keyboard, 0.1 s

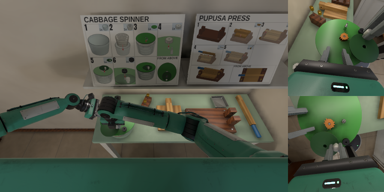R -148 667 272, -1 100 1, 100 1 -3, 19. L -222 699 367, 75 67 2, 2 0 -100, 40. Base. Head 0 54. Camera 1703, 0 81 58, 100 0 0

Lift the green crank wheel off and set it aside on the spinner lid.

R> f2 z21
